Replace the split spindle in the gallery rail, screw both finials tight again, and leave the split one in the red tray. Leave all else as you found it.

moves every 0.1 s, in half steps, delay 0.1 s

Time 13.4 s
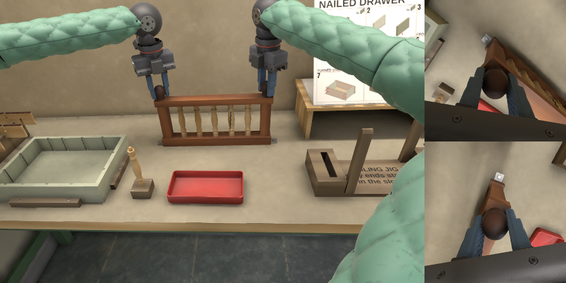C536 R534596437500600500559500419031e587556321 L454596443500600500586500551031e343543389

R504500498500386500500e484502518 L503500497500386500500e486488493
R504500498500386500500 L503498497500386500500
R504500498500390500500e483500516 L505498496500392500500e489486494
R504500498500430500500 L505500496500430500500
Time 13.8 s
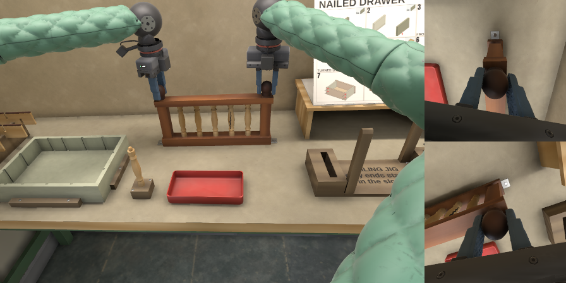C536 R534596437500600500599500488031e587558321 L454596443500600500521500598031e344539388

R504500498500474500500
hold
hold
L501500497500500500500
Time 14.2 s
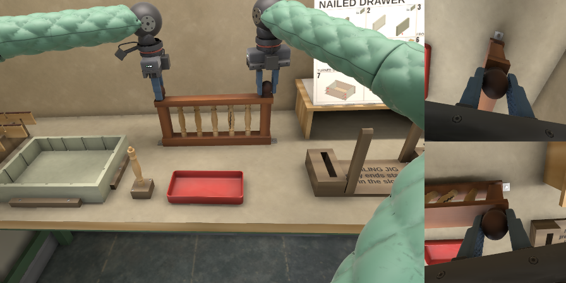C536 R534596437500600500600500509031e587558321 L454596443500600500500500600031e344537388

hold
hold
hold
R504500498500502500512 L503500497500502500512
R504500498500510500500 L505500496500512500500
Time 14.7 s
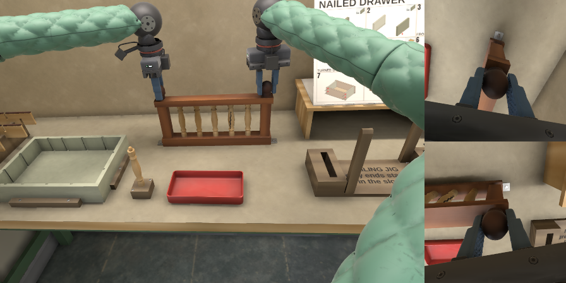C536 R534596437500600500600500509031e587558322 L454596443500600500500500600031e344537388

R504500498500550500500 L505500496500550500500
R501500497500590500500e484490514 L502500499500590500500e481522502
R501502497500612500500 L500500500500612500500
R501500497500616500500e484488514 L501498497500614500500
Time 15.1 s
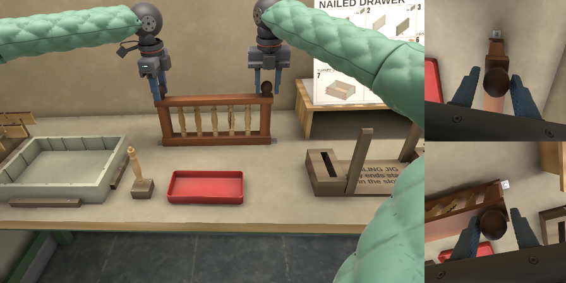C536 R534596437500600500597500476043e587558322 L454596443500600500533500594043e344539388

R501502497500616500500 L501500497500614500500e484524503
R502500499500618500500 L504500498500618500500
R501500497500616500500e484488514 L501500497500616500500e484524503
R503502497500614500500 L501502497500614500500
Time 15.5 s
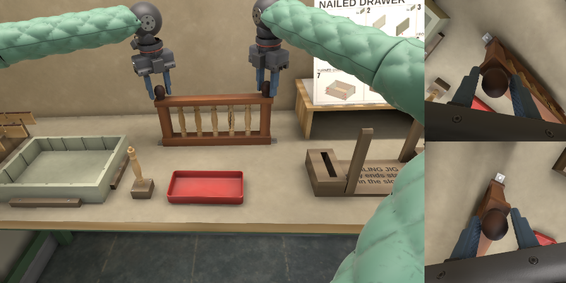C536 R534596437500600500547500412043e587556321 L454595443500600500592500539043e343543389

R503500497500614500500e484486514 L501500497500614500500e483522501
R501500497501614502500 L503502497500614500500
R502498499501616502500e483484515 L504500498500616500500e485520500
R501502497500616500500 L501500497500616500500
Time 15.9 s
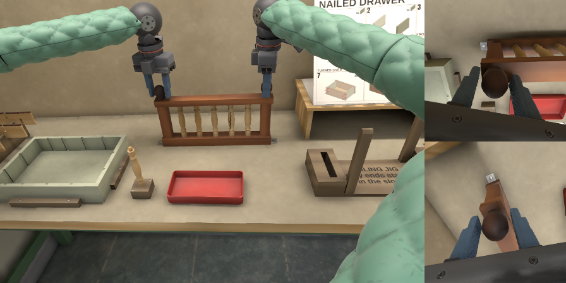C536 R534596437500600500467500406043e587555321 L454595443500600500591500458043e343547390

R501500497500616500500e483484515 L501498497500616500500e483520501
R501500497500614500500 L501502497500616500500
R504500498500614500500e483484515 L502502499500616500500e485518500
R501502497500616500500 L502500499502616499500
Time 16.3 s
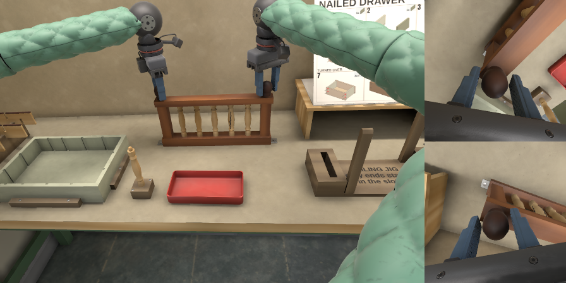C536 R534596437500600500412500452043e587552321 L454595443500600499540499408043e343550391

R501500497501616502500e483484515 L501500497502614499500e482516499
R501500497501616502500 L503502497500614500500
R503500497500616500500e483484515 L503500497500616500500e487516500
R503502497500614500500 L501500497500616500500
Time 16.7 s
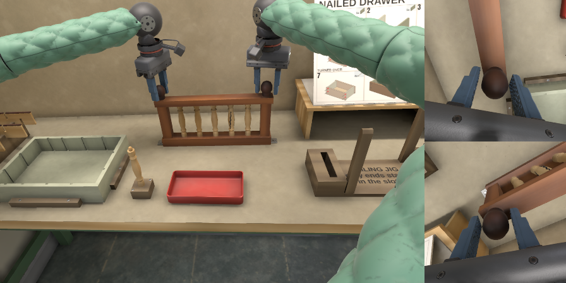C536 R534595437500600500410500543043e587550320 L454595443500600500449500414043e343553391

R501500497500614500500e483482515 L499498498500616500500e483514497
R501500497501614502500 L502500499500614500500
R502498499501616502500e482480513 L504500498502614499500e485516500
R504502498500614500500 L503502497500614500500
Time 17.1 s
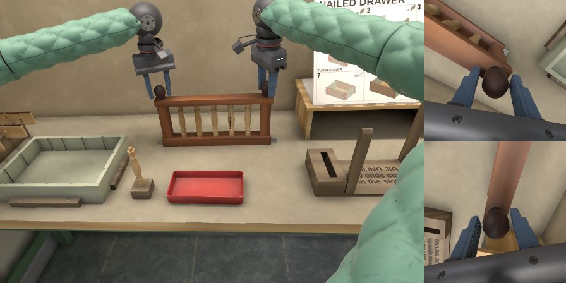C536 R534595437500600500472500596043e586548320 L454595443500600499402500481043e344555392

R501500497500614500500e481480515 L501500497500614500500e484514499
R501500497500608500477 L501500497500608500477
R501500497500568500500 L501498497502568499500
R501502497500516500500 L501500497500516500500
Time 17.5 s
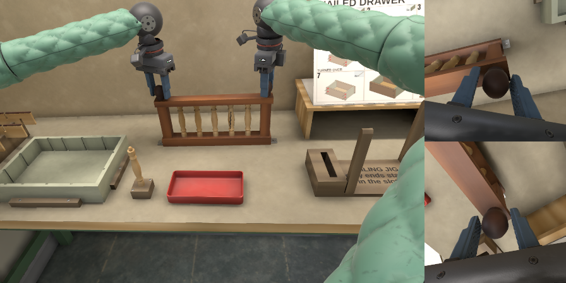C536 R534595437500600500551500586043e586545320 L454595443500600500419500558043e344557392

R501502497500458500500e485500516 L503502497500458500500e485500496
R501502497500412500500 L503502497500410500500
R501502497500388500500e486508517 L503502497500388500500e482496495
R501502497500384500500 L503502497500384500500
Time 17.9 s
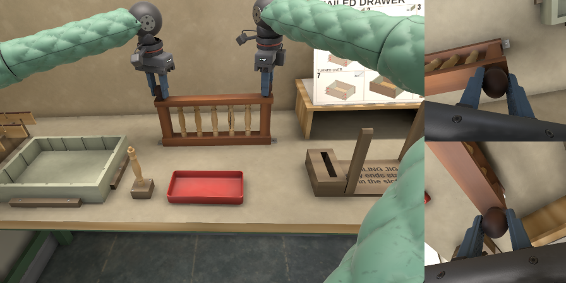C536 R534595437500600500531500595031e586546320 L454595443500600500408500540031e343557392

R501502497500382500500e486508517 L503502497500382500500e482494495
R501502497500382500500 L503502497500382500500
R501502497500382500500e486508517 L503502497500384500500e484494494
R500502496500382500500 L503502497500384500500
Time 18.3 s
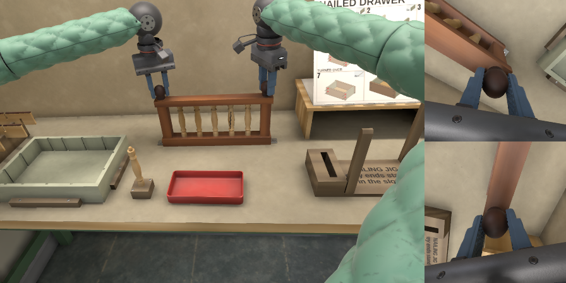C536 R534595437500600500451500587031e586548320 L454595443500600500409500459031e343554391

R502502495500384500500e485506516 L503502497500384500500e483494497
R502502495500384500500 L503502497500384500500
R502502495500384500500e486506517 L501502497500384500500
R502502495500384500500 L501502497500384500500
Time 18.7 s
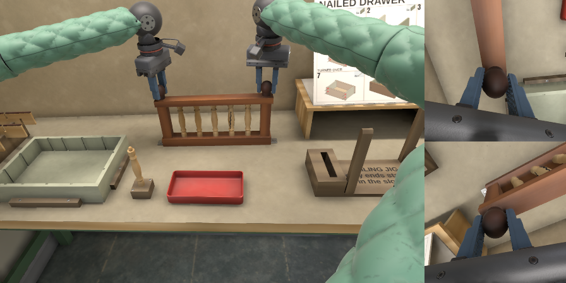C536 R534595437500600500402500521031e587551321 L454595443500600500470500405031e343552391

R503502497500384500500e486506517 L501502497501382502500e484492494
R505502496500384500500 L501502497500384500500
R505502496500386500500e485504516 L503502497500386500500e485494496
R505502496500384500500 L503502497498384501500
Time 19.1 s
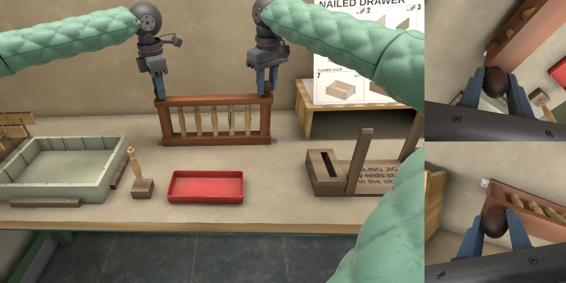C536 R534595437500600500419500442031e587553321 L454595443500600500550500414031e343549390

R505502496500382500500e485504516 L503502497500384500500e484490494
R505502496500384500500 L503502497500384500500
R505502496500384500500e486504517 L503502497498384501500e483488492
R505502497500382500500 L503502497498384501500
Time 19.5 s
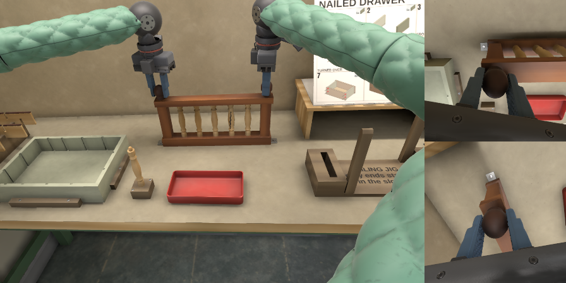C536 R534595437500600500488500401031e587555321 L454595443500600500598500479031e343546390

R505502497500384500500e485502516 L503502497500384500500
R505502497500384500500 L503502497500382500500
R505502497500384500500e485502516 L503502497500384500500e486486493
R505502497500386500500 L503502497500386500500
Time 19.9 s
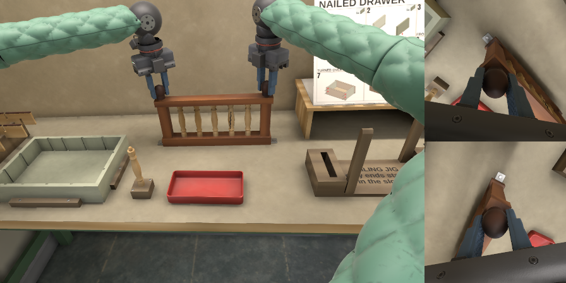C536 R534595437500600500558500419031e587556321 L454595443500600500586500551031e344543389

R505502497500382500500e485502516 L503502497500382500500e486484493
R504502498500390500500 L503502497498392501500
R504502498500432500500 L503502497500432500500
R504502498500472500500
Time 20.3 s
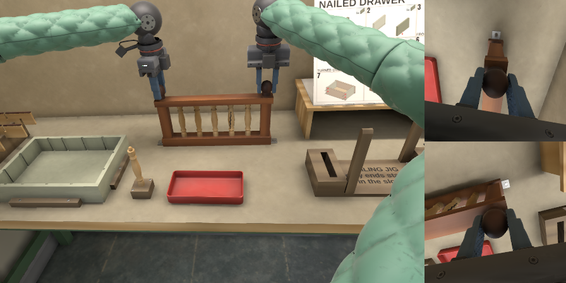C536 R534595437500600500600500497031e587558322 L454595443500600500513500599031e344538388

hold
hold
L501500497500500500500
hold
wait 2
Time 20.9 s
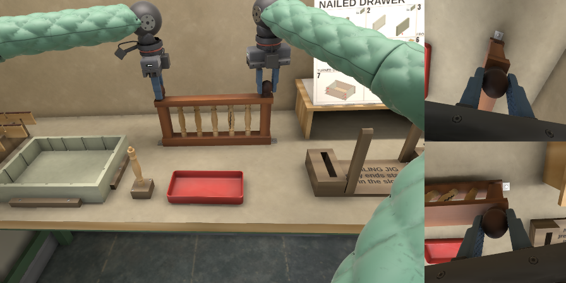C536 R534595437500600500600500510031e587558322 L454595443500600500500500600031e344538388

L501500497500500500500
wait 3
R504502498500502500512 L501500497500500500512
L503500497500502500500
R504502498500512500500 L503502497500512500500
R502500499500550500500 L503502497500550500500
R501500497500590500500e484492514 L501500497500588500500e484522503
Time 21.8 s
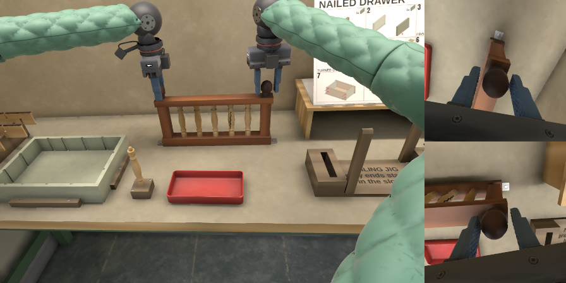C536 R534595437500600500600500506043e587559322 L454595443500600500503500600043e344538388

R501500497500610500500 L502498499500608500500
R501500497502614499500e486488513 L501498497500614500500e484524503
R501502497500616500500 L503500497500616500500
R501500497501614502500e484488514 L501502497500614500500e484524503
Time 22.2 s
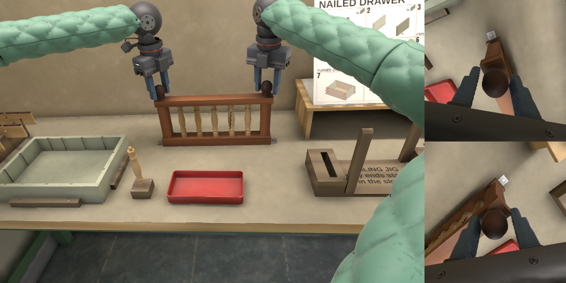C536 R534595437500600500579500438043e587558322 L454595443500600500569500573043e343542389

R502502499500614500500 L502502499500614500500
R502500499500614500500e484486514 L502500499500616500500e483522501
R501502497500614500500 L501500497500616500500
R503500497500616500500e486486513 L501500497500616500500e482522499
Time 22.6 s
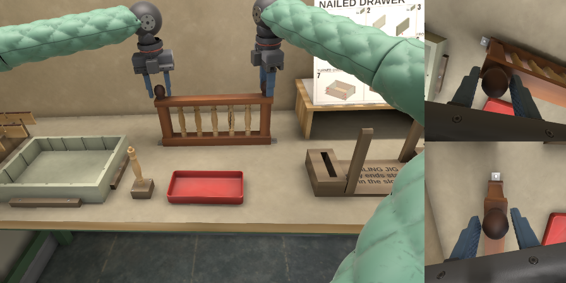C536 R534595437500600500508500400043e587556322 L454595443500600500600500499043e343546390

R503502497500618500500 L503502497500616500500
R501500497500618500500e484486514 L503500497500616500500e484518499
R501500497501616502500 L501500497500616500500
R501500497501616502500e484486514 L501500497500618500500e485518500
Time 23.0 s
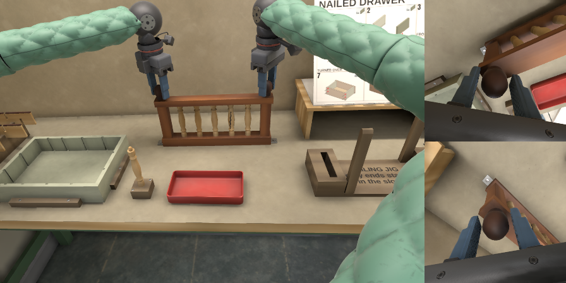C536 R534595437500600500431500427043e587555321 L454595443500600499566499425043e343549390

R502502499500616500500 L502502499500616500500
R502502499500616500500e481484515 L504500498502616499500e486520502
R501502497500616500500 L501502497500616500500
R503500497500614500500e484484514 L501500497500614500500e483512497
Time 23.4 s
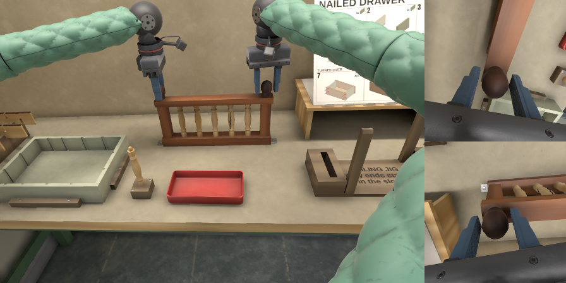C536 R534595437500600500400500503043e587553321 L454595443500600500488500401043e343552391

R501500497501614502500 L501500497500614500500
R501498497501618502500e483484515 L501498497500618500500
R501502497500614500500 L501500497500614500500
R502502499500614500500e481484515 L504500498500614500500e484516499
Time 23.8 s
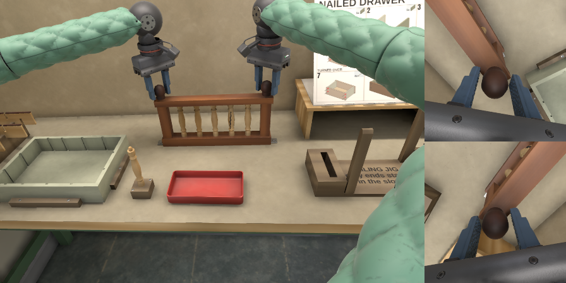C536 R534595437500600500435500576043e587550321 L454595443499600499418499443043e343554391

R502502499500616500500 L504502498500616500500
R503498497501606502477e484482512 L501500497500606500477e482514499
R501500497501566502500 L501500497500566500500
R501500497500518500500 L501498497502518499500
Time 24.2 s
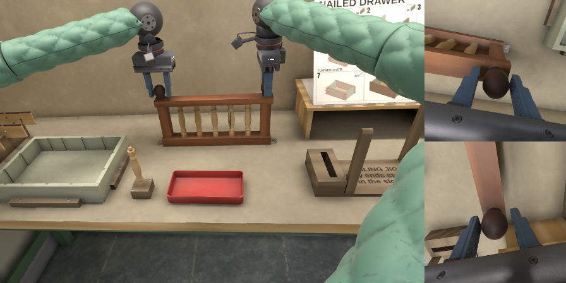C536 R534595437500600500511500599043e586548320 L454595443499600500402499520037e344556392

R501502497500458500500 L503498497502458499500e483500497
R502502499500410500500 L503498497500410500500
R502502499500388500500e486508517 L503498497500388500500e481496493
R502502499502384499500 L503498497500384500500
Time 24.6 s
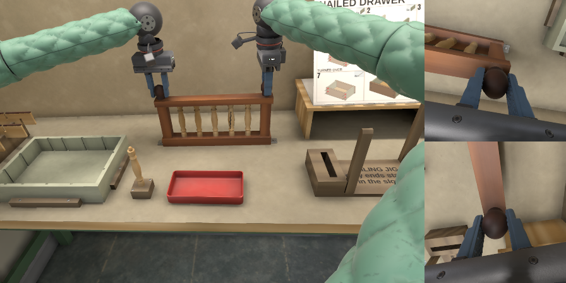C536 R534595437500600500490500599031e586549321 L454595443500600500400500500031e344556392

R502502499502384499500e486506517 L503498497500384500500e482494495
R502502499500384500500 L503498497500382500500
R502502499500384500500e486506517 L503498497500382500500e484494494
R502502499502382499500 L501498497500384500500
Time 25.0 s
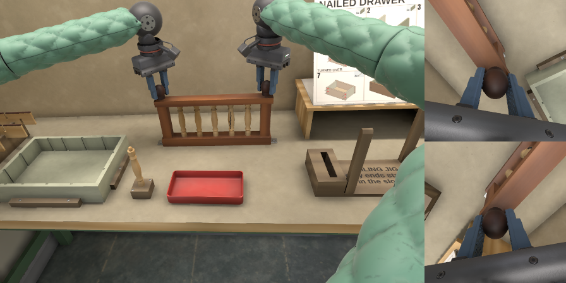C536 R534595437500600500420500560031e586551321 L454595443500600500433500425031e343554391

R502502499502384499500e485506516 L501498497500386500500e482490495
R502502499500386500500 L501498497500386500500
R502502499500382500500e485504516 L503498497501382502500e484490494
R502502499500382500500 L501498497501384502500
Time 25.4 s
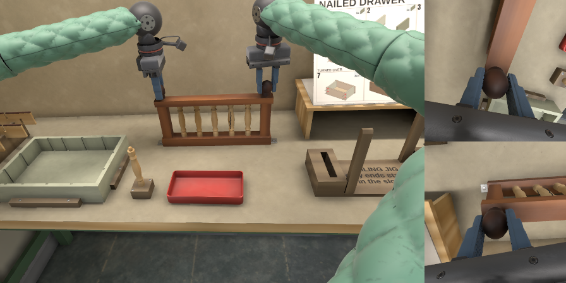C536 R534595437500600500402500480031e587553321 L454595443500600500510500401031e343551391

R504502498500384500500e485504516 L503498497500384500500e485492496
R502502499501386502500 L503498497500386500500
R502502499500384500500e485502516 L503498497500384500500e484488494
R502502499500382500500 L503498497500384500500
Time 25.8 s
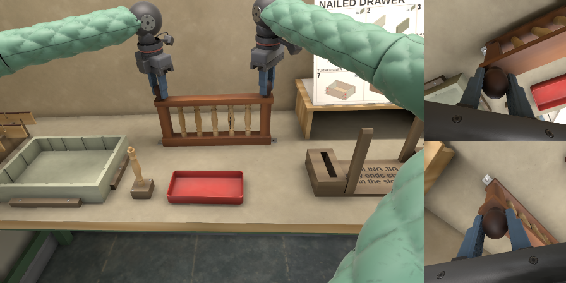C536 R534595437500600500449500414031e587555321 L454595443500600500581500441031e343548390

R502502499501384502500e485502516 L503498497500384500500e484488494
R502502499501386502500 L503498497500386500500
R502502499500386500500e485502516 L503498497500386500500e486486493
R502502499500382500500 L503498497500382500500
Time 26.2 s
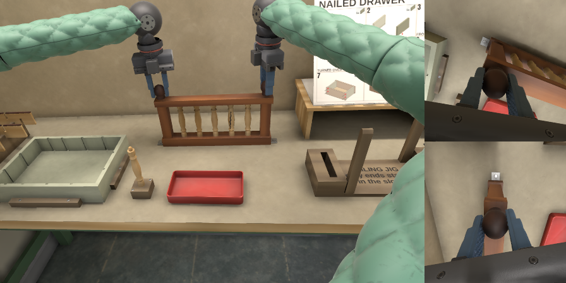C536 R534595437500600500529500404031e587556322 L454595443500600500598500520031e343545390

R502502499500384500500e485502516 L503498497500384500500e486486493
R502502499500386500500 L503498497498386501500
R502502499500386500500e485502516 L503498497500386500500e486486493
R502502499500394500500 L503498497500394500500
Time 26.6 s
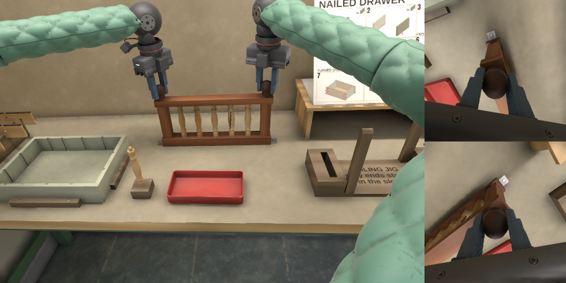C536 R534595437500600500591500459031e587558322 L454595443500600500549500587031e344541389

R502502499500430500500 L503498497498432501500
L503498497498472501500
R502502499500496500500
hold
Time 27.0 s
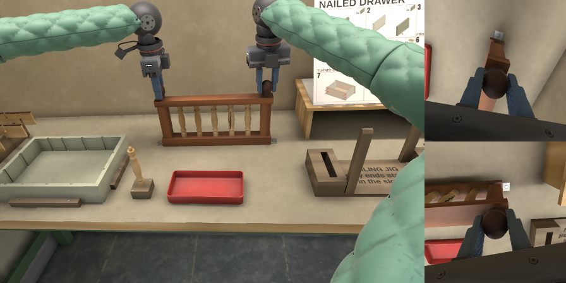C536 R534595437500600500600500509031e587559322 L454595443500600500501500600031e344539388

R501500497 L501500497500500500500
hold
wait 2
R503502497500502500512 L503500497500502500512
R504502498500510500500 L503498497500512500500
